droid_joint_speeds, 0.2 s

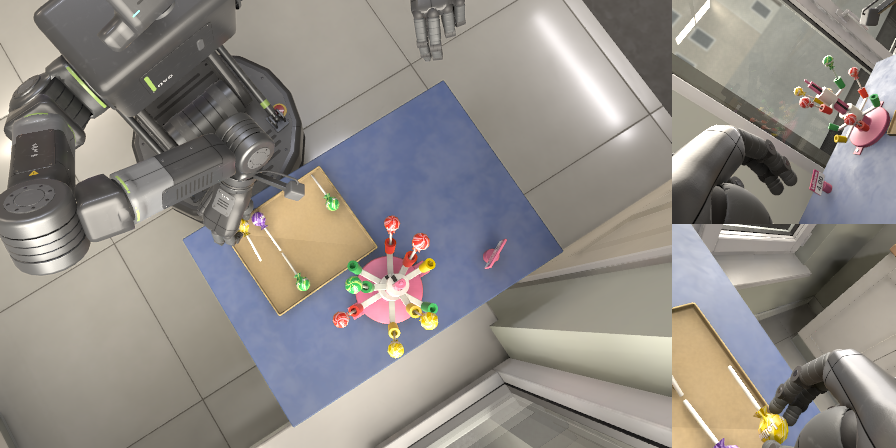R joints 146 16 -116 117 -70 97 -19, 417 -111 870, 0 3 -100, 27 -96 -3, 20, tips 15 30 124, 24 66 125, 7 64 125, -10 42 56, -22 41 51. L joints 152 88 -93 121 108 -63 -8, 445 308 1061, 48 -9 -87, -62 66 -41, 33, tips 15 -23 124, 24 -71 126, 6 -71 125, -10 -40 66, -21 -39 60. Torso joints 128. Camera 667 -87 1899, -13 10 -99, 67 74 -1

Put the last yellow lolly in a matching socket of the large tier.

[-0.06, 0.12, 0.09, -0.16, 0.23, -0.15, 0.36, 0.95, 0.000, 0.005, 0.000, 0.000, 0.000, 0.000, -0.004, -0.005, -0.001, 0.000, 0.000, 0.000, 0.000, 0.000, 0.000, 0.00, 0.00, 0.00, 0.00, 0.00, 0.00, 0.00, 0.65, 0.000, 0.000, 0.000, 0.000, 0.000, 0.000, 0.000, 0.000, 0.000, 0.000, 0.000, 0.000, 0.000, 0.000, 0.000, 0.000]
